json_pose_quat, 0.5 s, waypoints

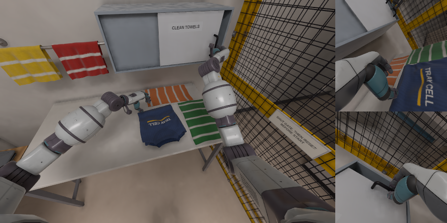R 934 -301 497, 99 12 0, 12 -99 0, 0, tips 21 48 153, 29 67 154, 7 66 154. L 725 158 193, 30 -21 -93, -76 53 -37, 55, tips 21 -20 153, 30 -96 155, 6 -96 155. Base. Head 0 46. Camera 118 -1 764, 69 0 -72, 0 -100 0
{"right": {"position": [0.934, -0.301, 0.497], "rotation": [0.045, -0.705, -0.042, -0.707], "gripper": 0.000, "thumb": [0.021, 0.048, 0.153], "index": [0.029, 0.067, 0.154], "middle": [0.007, 0.066, 0.154]}, "left": {"position": [0.725, 0.158, 0.193], "rotation": [0.087, -0.454, 0.871, -0.166], "gripper": 0.055, "thumb": [0.021, -0.020, 0.153], "index": [0.030, -0.096, 0.155], "middle": [0.006, -0.096, 0.155]}, "base": [0.000, 0.000, 0.000], "head": [-0.002, 0.804]}

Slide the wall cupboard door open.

{"right": {"position": [0.881, -0.110, 0.496], "rotation": [0.104, -0.697, -0.103, -0.702], "thumb": [0.022, 0.067, 0.146], "index": [0.029, 0.053, 0.148], "middle": [0.007, 0.058, 0.150]}, "left": {"position": [0.724, 0.158, 0.194], "middle": [0.006, -0.097, 0.154]}}
